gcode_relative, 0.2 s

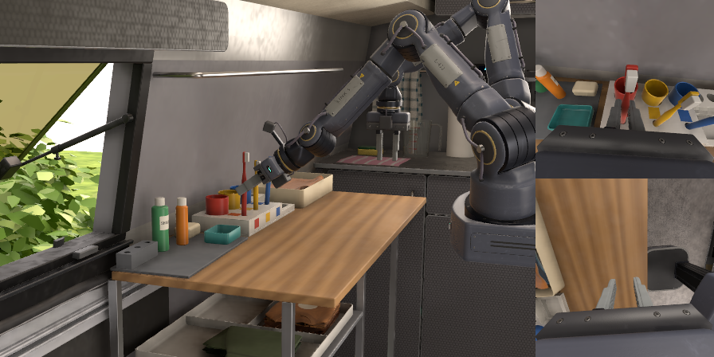R 392 -284 982, 0 0 -100, -100 0 0, 30. L 663 95 935, 82 0 -57, 0 -100 0, 11. Base. Camera 6 1689 1239, 35 -92 -16, -94 -35 0

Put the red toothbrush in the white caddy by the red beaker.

T2 G91 G1 X-0.2 Y-0.2 Z-8.7 A0.0 B0.0 C0.0 S9.0
